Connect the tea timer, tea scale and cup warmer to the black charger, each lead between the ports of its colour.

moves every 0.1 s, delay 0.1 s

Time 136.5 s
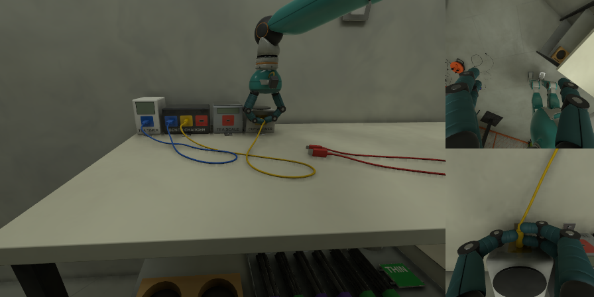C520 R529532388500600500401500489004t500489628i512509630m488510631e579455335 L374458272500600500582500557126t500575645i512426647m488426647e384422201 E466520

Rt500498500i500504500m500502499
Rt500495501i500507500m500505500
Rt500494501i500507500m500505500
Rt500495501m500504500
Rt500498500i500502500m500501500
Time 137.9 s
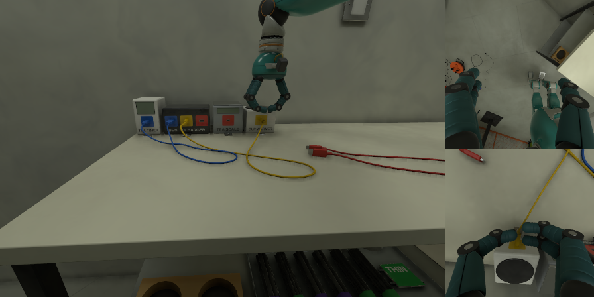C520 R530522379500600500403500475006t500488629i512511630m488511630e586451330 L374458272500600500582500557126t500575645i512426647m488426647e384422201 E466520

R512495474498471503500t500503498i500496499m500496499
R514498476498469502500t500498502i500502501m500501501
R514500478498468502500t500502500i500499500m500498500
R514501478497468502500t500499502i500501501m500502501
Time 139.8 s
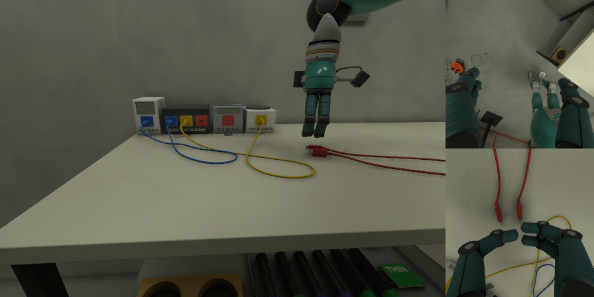C520 R547531349497600492470491405004t500489629i512510630m488510631e606448313 L374458272500600500582500557126t500575645i512426647m488426647e384422201 E466520

R507506499495499502500
R510509499492499502500
R510510498491499503500
R509510498492499503500
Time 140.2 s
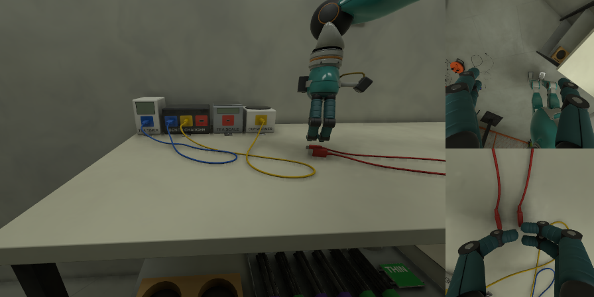C520 R550533348495598483472482406004t500489629i512510630m488510631e606448313 L374458272500600500582500557126t500575645i512426647m488426647e384422201 E466520

R508508498494500502500
R505507499497500501500
R502507499
R500505499
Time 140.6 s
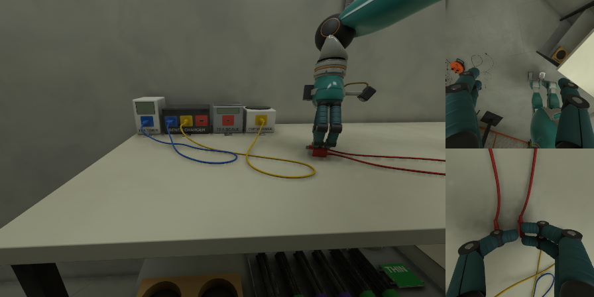C520 R552537347492597475473474407004t500489629i512510630m488510631e606449314 L374458272500600500582500557126t500575645i512426647m488426647e384422201 E466520

R500503498
R499503496
R498503494t500499501
R498503493
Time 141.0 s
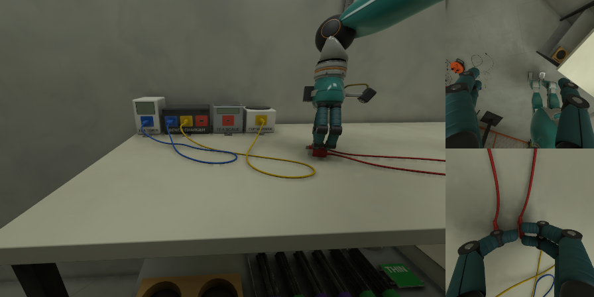C520 R552537346492597476473475407003t500489629i512510630m488509630e606449314 L374458272500600500582500557126t500575645i512426647m488426647e384422201 E466520

R499503494
R499504495t500499502m500501501
R499504495
R499504495501500499500m500501501
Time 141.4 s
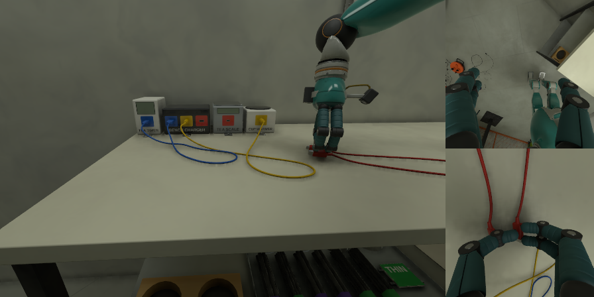C520 R551538344492597476473475407004t500489629i512510630m488510630e607449314 L374458272500600500582500557126t500575645i512426647m488426647e384422202 E466520

R499504495503500499500
R499504495505500500500i500499500
R500503496507500502500t500498502e509500489
R501504494510501504500
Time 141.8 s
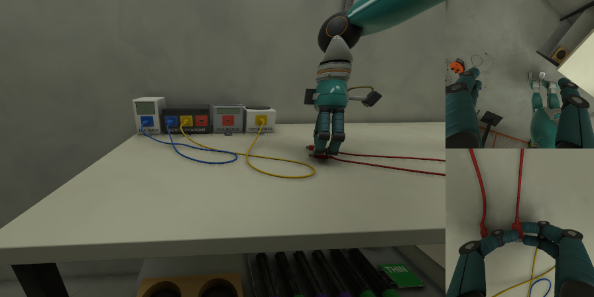C520 R551539342493598482473481406004t500490629i512511631m488511631e608448312 L374458272500600500582500557126t500575645i512426647m488426647e384422201 E466520

R503504492512502507500t500497503
R504504492510504509500m500499499
R504504495507508509500t500497503
R503504498504513505500
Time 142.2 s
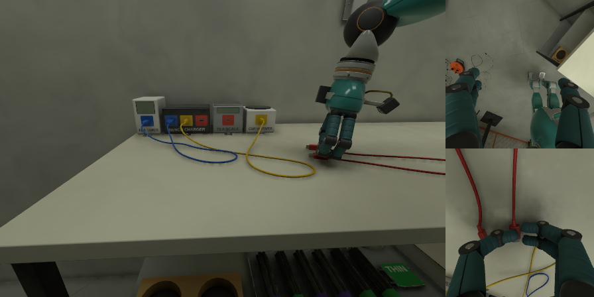C520 R551538341481598499470493405004t500490628i512510631m488511631e614446303 L374458272500600500582500557126t500575645i512426647m488426647e384422202 E466520

R502504500502515501500
R503504502499514496500t500496504
R504504504495512492500
R503503505491507489500
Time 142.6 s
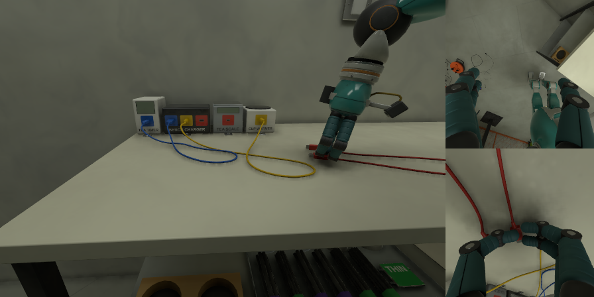C520 R552539341483598504452495413003t500491628i512510631m488510630e615445299 L374458272500600500582500557126t500575645i512426647m488426647e384422202 E466520

R502503505489500489500t500490504i500505500m500504500
R502503506490492492500t500487504i500506500m500505500
R502503507492487496500t500486505i500506500m500506501
R501504505495485499500m500505501
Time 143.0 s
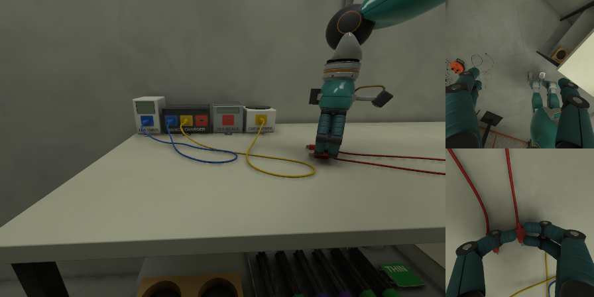C520 R553539343497599490454490412013t500484630i512515631m488513630e610447309 L374458272500600500582500557126t500575645i512426647m488426647e384422202 E466520

R499503502497484500500t500498500
R498503498499487501500t500504497i500500499m500503502
R498503495500491501500t500505497i500499499
R498503494501496501500t500505498i500499499m500504503
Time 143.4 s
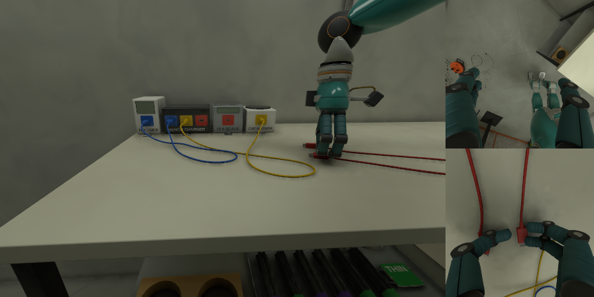C520 R553540343498599486473486405019t500480631i512517631m488514628e608448312 L374458272500600500582500557126t500575645i512426647m488426647e384422202 E466520

R498504493503499501500i500499500m500505504
R499505493506502500500m500505505
R499504494507503498500m500503503
R499502496507502498500t500502499i500498499m500497498
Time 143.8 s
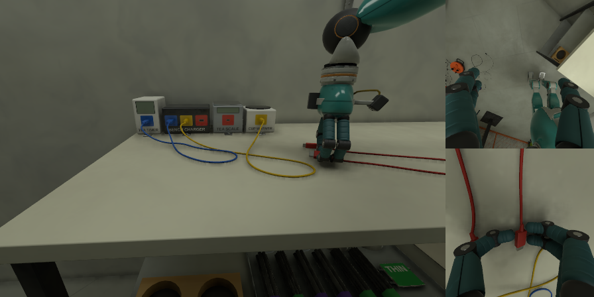C520 R552541341498600492473492404017t500484629i512516630m488518632e609447310 L374458272500600500582500557126t500575645i512426647m488426647e384422202 E466520

R499502497507501498500t500504499i500497499m500495498
Rt500503499m500497498
Rt500501500
Rm500499500
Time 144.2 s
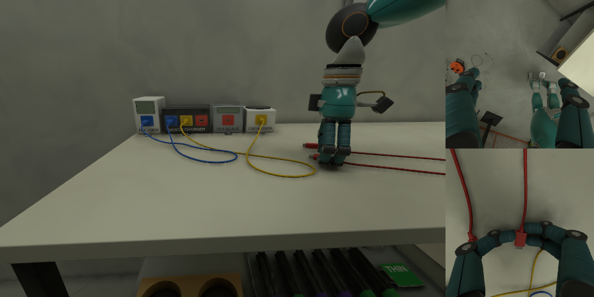C520 R552541340500600500472500404012t500486628i512514630m488515630e610447309 L374458272500600500582500557126t500575645i512426647m488426647e384422202 E466520

Rt500504498i500497499m500496499
Rt500505498i500496499m500495499
R500499501t500506497m500494498
R500497500t500506497i500495498m500494498
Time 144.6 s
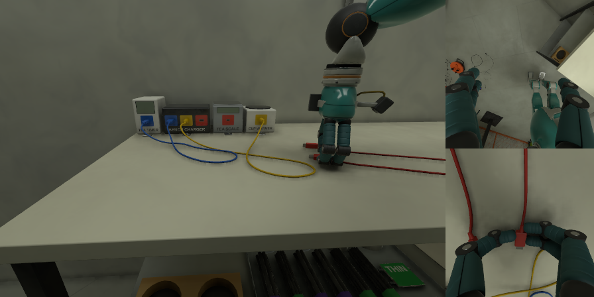C520 R552541340500600500472500404011t500486628i512513629m488515630e610447309 L374458272500600500582500557126t500575645i512426647m488426647e384422202 E466520

R500493500t500507497m500493498
R500490500i500494497m500493497
R500488500t500508496m500492496
R500486500i500493497m500491496
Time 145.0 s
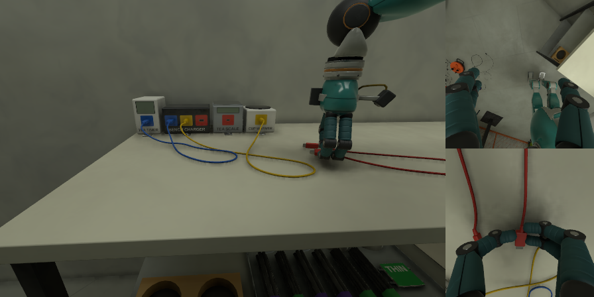C520 R552538340500600500472500404010t500487628i512513630m488515630e611446307 L374458272500600500582500557126t500575645i512426647m488426647e384422202 E466520

R500486500
R500488500t500509495i500492497
R500492500i500492496m500490495
Rt500510494
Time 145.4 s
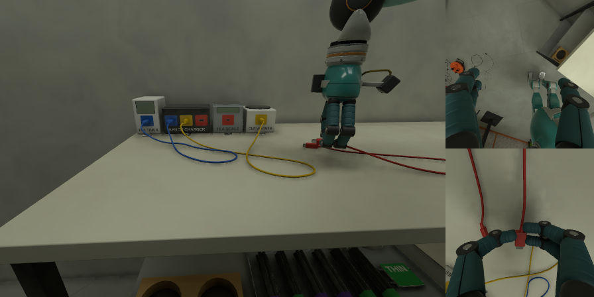C520 R552532340500600500472500404009t500487628i512512630m488515630e612445305 L374458272500600500582500557126t500575645i512426647m488426647e384422202 E466520

hold
Rt500511494i500491496m500489495
hold
Rt500512493i500490495m500488494
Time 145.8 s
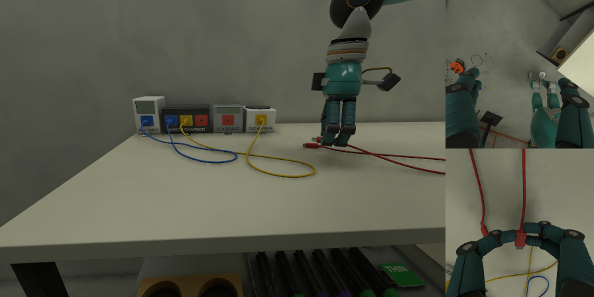C520 R552532340500600500472500404009t500487628i512512630m488515630e612445305 L374458272500600500582500557126t500575645i512426647m488426647e384422202 E466520

hold
R496499499500501500500t500513492i500489494m500487493
R489496498500502500500
R478492496500504500500
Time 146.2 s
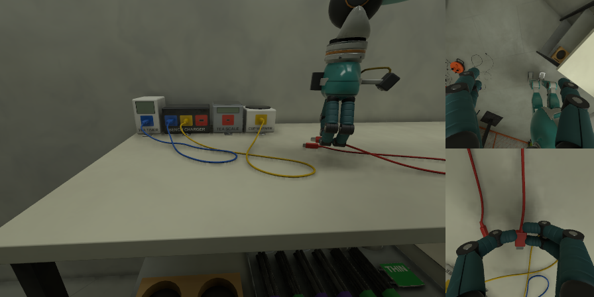C520 R551531340500600500471500404009t500488628i512512630m488515630e612445305 L374458272500600500582500557126t500575645i512426647m488426647e384422202 E466520

R467489494500506500500
R458487494500508500500
R452486495500511500500
R450487497500513500500e464506535
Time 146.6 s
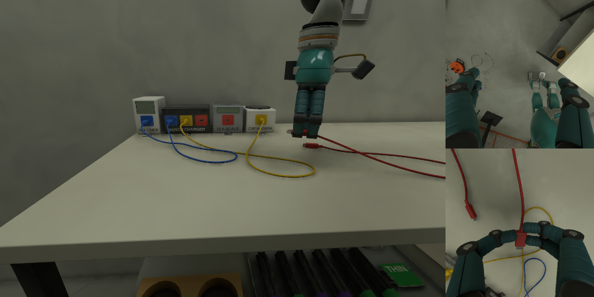C520 R536526337500600500461500408009t500488628i512512630m488515630e606447313 L374458272500600500582500557126t500575645i512426647m488426647e384422202 E466520

R449489501500515500500e460503534
R450492505500518500500e457501531
R454497508500520500500e457505527
R456498512500521501500e460505522
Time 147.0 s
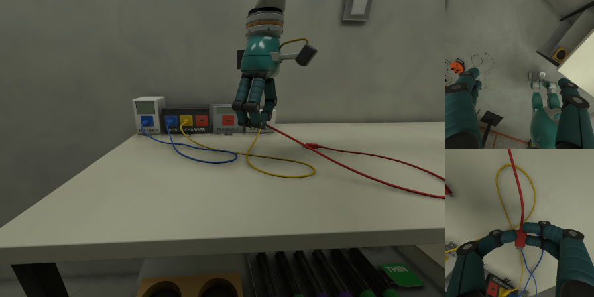C520 R514522338500600500440500420009t500488628i512512630m488515630e589449328 L374458272500600500582500557126t500575645i512426647m488426647e384422201 E466520

R458499515500521501500e462504518
R462501520500522502500e465505514
R467502525500522504500e472506510
R472504531501522505500e479505507
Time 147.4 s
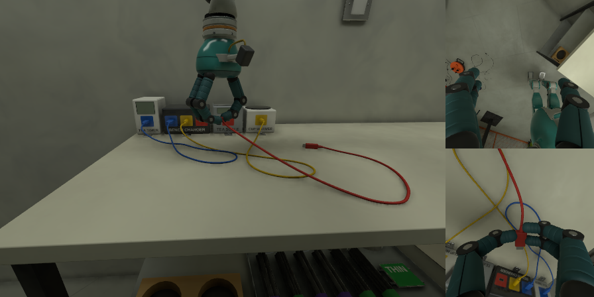C520 R496522346498600499417498444009t500488628i512512630m488515630e572451337 L374458272500600500582500557126t500575645i512426647m488426647e384422201 E466520

R478505536502523506500
R483508539502521506500
R486511540502518506500
R490514537502514505500
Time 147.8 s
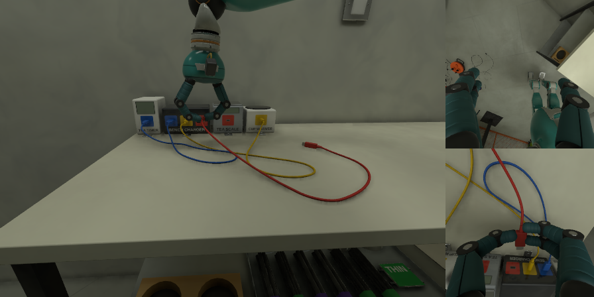C520 R487525362491600502404492473009t500488628i512512630m488515630e564454339 L374458272500600500582500557126t500575645i512426647m488426647e384422201 E466520

R495517533
R498515526501502501500
R499509520
R500504512
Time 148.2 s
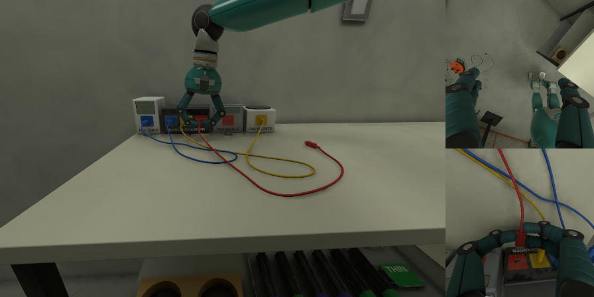C520 R484532375488599504402488483009t500488628i512512630m488515630e559459341 L374458272500600500582500557126t500575645i512426647m488426647e384422201 E466520

R500501505
Re498495500
hold
hold
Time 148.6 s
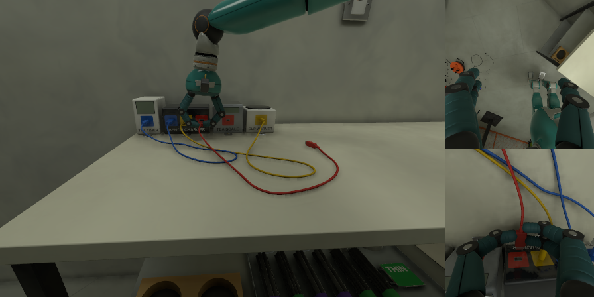C520 R484532377487599505402488483009t500488628i512512630m488515630e557460341 L374458272500600500582500557126t500575645i512426647m488426647e384422201 E466520

hold
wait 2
R500500505
R501501510500501500500
R501501512
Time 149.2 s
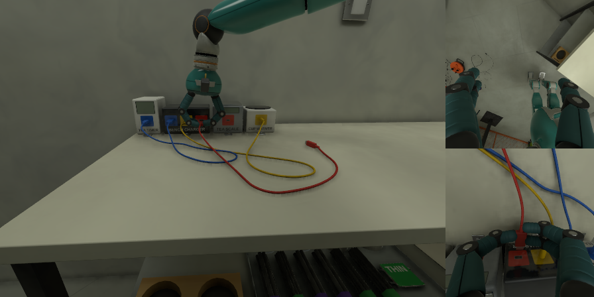C520 R484532378487599505402488483009t500488628i512512630m488515630e557459341 L374458272500600500582500557126t500575645i512426647m488426647e384422202 E466520

R500500510
R500500506
hold
hold
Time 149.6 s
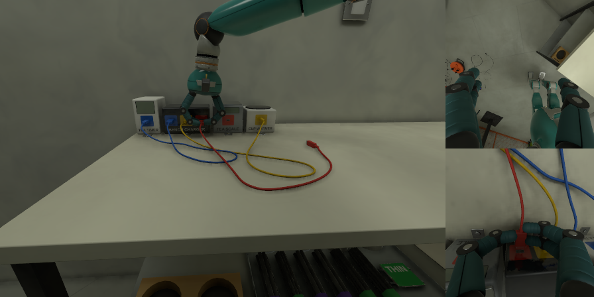C520 R485532382488599505402489483009t500488628i512512630m488515630e555460341 L374458272500600500582500557126t500575645i512426647m488426647e384422202 E466520

hold
R499500501
R499500503
R499500504
R500500504
R500500505
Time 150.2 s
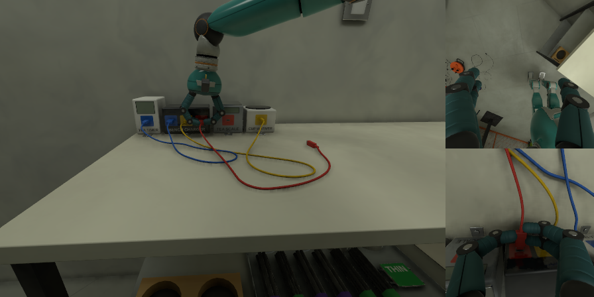C520 R484532383487599505402488483009t500488628i512512630m488515630e554461341 L374458272500600500582500557126t500575645i512426647m488426647e384422202 E466520

R500500506
R500499507
R501499508
R501500509
